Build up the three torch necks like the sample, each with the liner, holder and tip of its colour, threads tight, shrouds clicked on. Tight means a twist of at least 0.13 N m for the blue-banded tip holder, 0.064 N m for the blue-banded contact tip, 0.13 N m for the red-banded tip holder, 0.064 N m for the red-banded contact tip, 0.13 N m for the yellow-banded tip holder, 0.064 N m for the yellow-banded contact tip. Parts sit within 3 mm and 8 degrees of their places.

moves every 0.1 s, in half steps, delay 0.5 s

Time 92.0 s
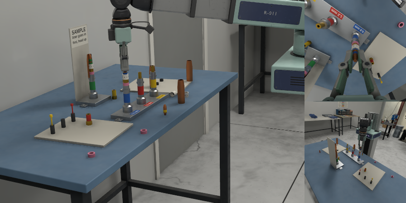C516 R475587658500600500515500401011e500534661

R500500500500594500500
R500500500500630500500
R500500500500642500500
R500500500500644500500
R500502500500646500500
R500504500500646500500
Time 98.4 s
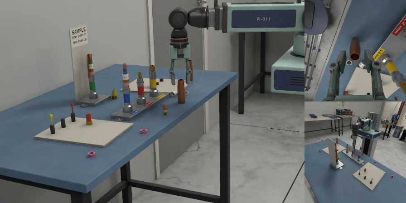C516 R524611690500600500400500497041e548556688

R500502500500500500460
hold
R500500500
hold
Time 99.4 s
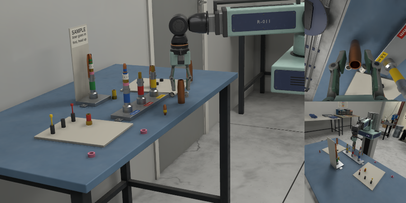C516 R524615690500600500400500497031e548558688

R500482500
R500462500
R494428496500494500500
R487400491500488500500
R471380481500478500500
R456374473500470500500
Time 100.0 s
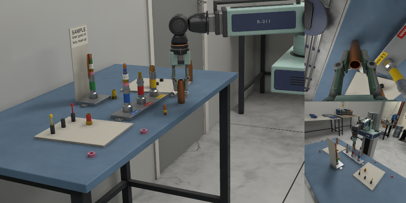C516 R523614690500600500400500497026e548558688

R439378461500458500500
R424386453500448500500
R413396445500440500500
R403406438499434498500
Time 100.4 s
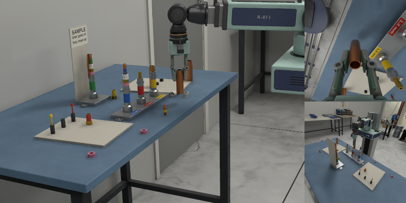C516 R522601688500600500400500491026e547546687

R397416435499432498500
R392424433500434500500
R388430430500442500500
R388438430500450500500
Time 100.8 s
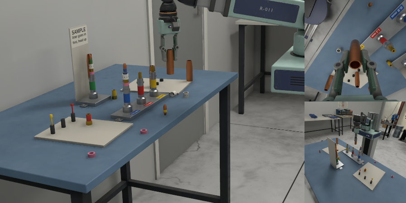C516 R510582681500600500406500465026e535531681

R392458433500462500500
R404480440498472501500
R430508456498482501500
R457526472498488501500
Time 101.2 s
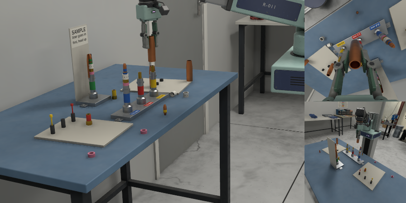C516 R493568671500600500425500433026e517519672

R480526485
R493516495
hold
hold
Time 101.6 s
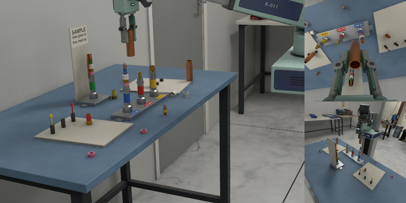C516 R477564661500600500439500421026e501514663

hold
R500516500
R500532500
R500546500
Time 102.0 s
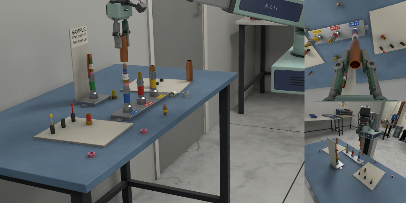C516 R474567659500600500441500419026e498517662

R500548500
R501542502
R500530500
R500522500
R500516500
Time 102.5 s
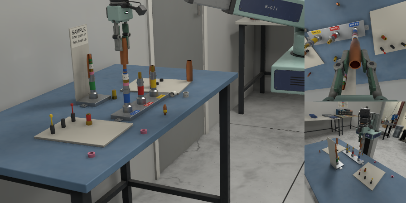C516 R474571659500600500441500419026e498520662

R500510500
hold
R500502500
hold
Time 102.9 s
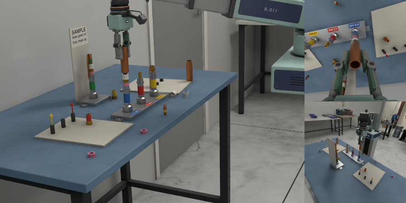C516 R474577659500600500441500419026e499526662

hold
hold
R500516500
R500532500
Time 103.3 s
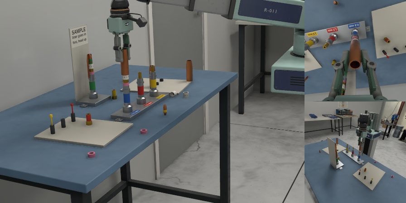C516 R474579659500600500441500419026e499527662

R500538500
R500532500
R500522500
R500516500
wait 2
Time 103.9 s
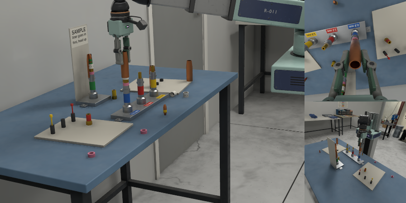C516 R474583659500600500441500419026e499530662

hold
hold
R500506500
R500510500
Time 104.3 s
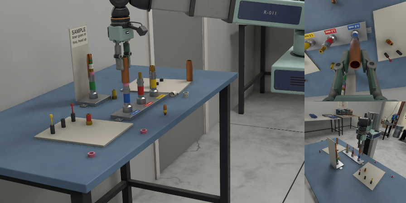C516 R474586659500600500441500419026e499533662

R500514500
R500512500
R500508500
R500504500
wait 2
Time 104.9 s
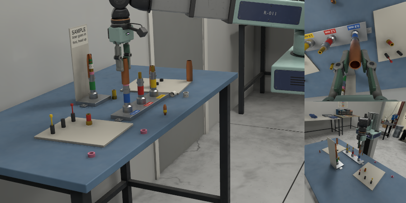C516 R474587659500600500441500419026e499534662

hold
R500508500
R500516500
R500520500
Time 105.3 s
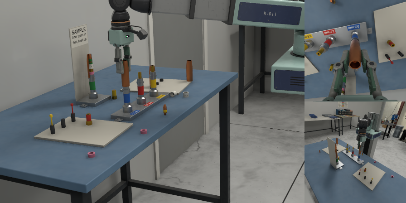C516 R474589659500600500441500419026e499535662

R500518500
R500516500
R500520500
hold
R500520500
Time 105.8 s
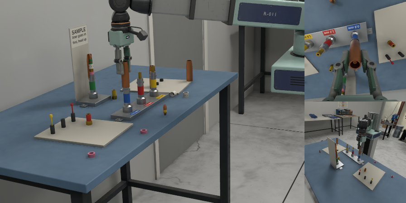C516 R474590659500600500441500419026e499537662

hold
R500516500
hold
hold
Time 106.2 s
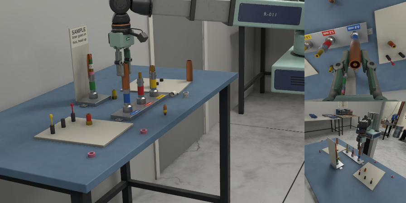C516 R474591659500600500441500419026e499538662

R500508500
R500504500
R500498500
R500494500
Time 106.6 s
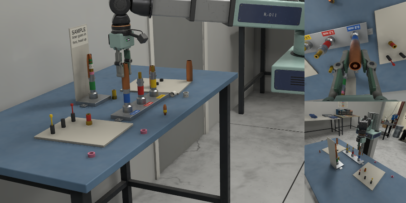C516 R474592659500600500441500419026e499538662

R500492500
hold
hold
R500492500500498500512
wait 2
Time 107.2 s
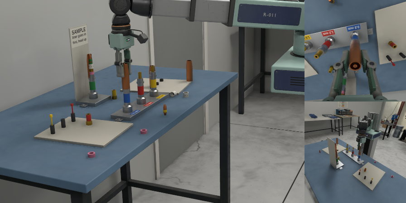C516 R474592659500600500441500419026e499538662

hold
hold
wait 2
R500486500
R500468500
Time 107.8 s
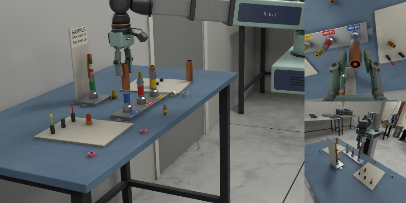C516 R474591659500600500442500419038e499537662

R500444500
R497430499
R487428495
R471434490500500500486
R441460480
R413486471502498499500
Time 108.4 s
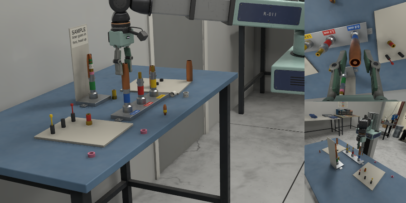C516 R474588659500600500442500419038e499533662

R393514463502496499500
R384534459500494500500
R384548459500494500500
R385558460500494500500
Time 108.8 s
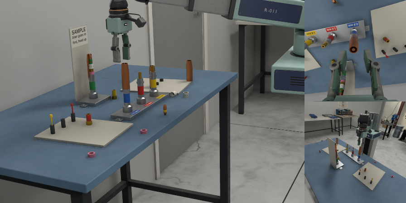C516 R472576658500600500442499419028e495524661

R390570462500494500500
R399580467498494501500
R420588472
R439592479499496503500
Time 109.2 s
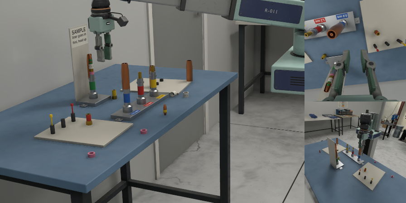C516 R452580651500600500444500417024e476527655

R462580485
R479564493
R492540497
R497520499500500500500
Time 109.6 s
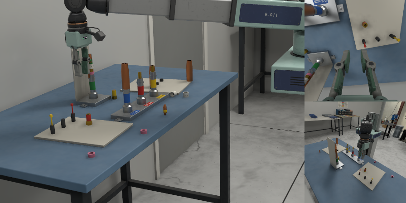C516 R437590646501600500446500416024e460538650

hold
hold
hold
R500514500
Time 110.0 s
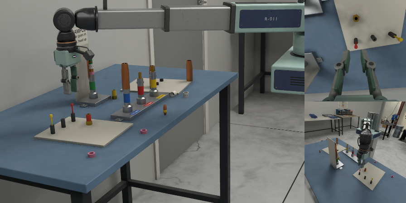C516 R431603644500600500447500415024e455548648

R500528500
R500536500
R500532500
R500524500
R500518500
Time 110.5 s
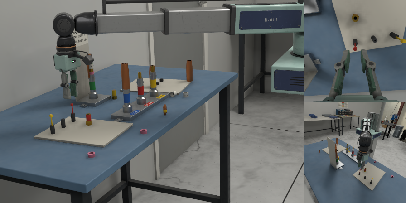C516 R430604644500600500447500415024e455549648

hold
hold
hold
R500500500500500500476
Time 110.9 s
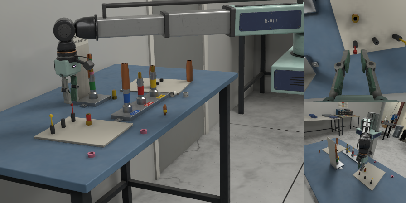C516 R430610644500600500447500415024e455553648

hold
hold
hold
hold
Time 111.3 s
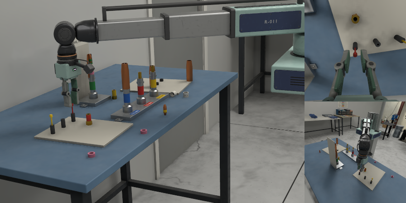C516 R430611644500600500447500415024e455555648

hold
hold
hold
R500484500
R500464500
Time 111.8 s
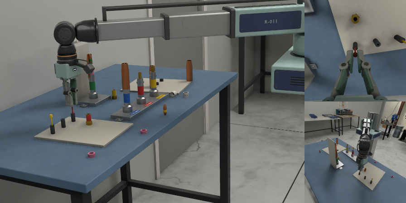C516 R430611644500600500447500415008e455555648

R500438500
R503420501
R517412512
R536412523
R561420539
R581428552
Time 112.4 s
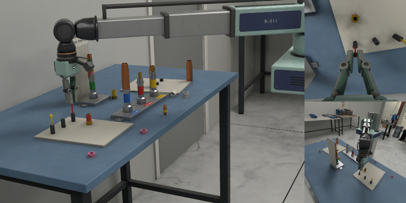C516 R430607644500600500447500415008e455550648

R594438561
R600446565
R604452567
R605456569
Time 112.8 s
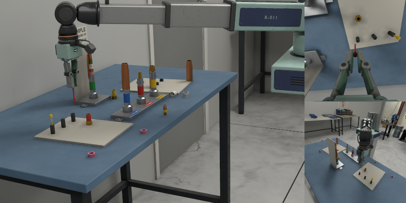C516 R435592647500600500448500415008e460538651

R608460570
R607464568
R609468569
R608474570
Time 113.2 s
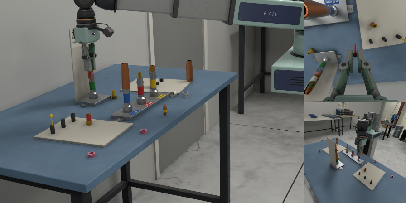C516 R453582658500600500447499415008e476530660

R603484565
R593496559
R568512545
R545524529
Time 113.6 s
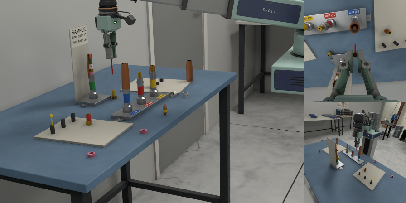C516 R468576668500600500448499415008e493525670

R523522515
hold
hold
hold
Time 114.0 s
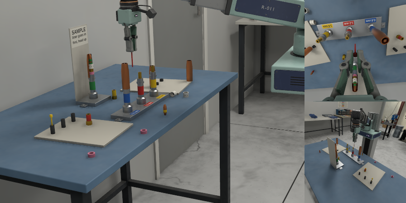C516 R485575679500600500448499415008e508524679

hold
R500508500
R500516500
R500520500
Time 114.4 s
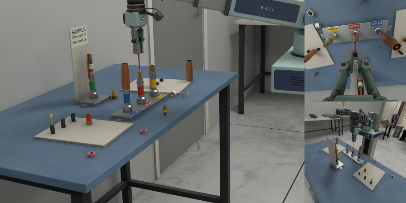C516 R487578680500600500447500415008e511526680

R500518500
hold
R500506500
hold
hold
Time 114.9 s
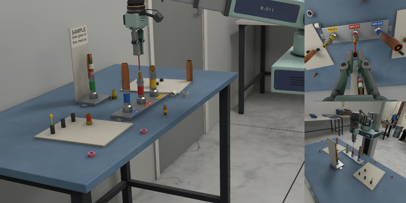C516 R487580680500600500447500415008e511528680

hold
R500516500
R500530500
R500544500
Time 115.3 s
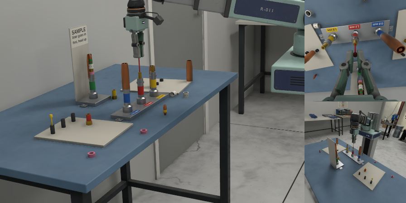C516 R487581680500600500447500415008e511529680

R500548500
R502548499
R500546500
R500538500
R500526500
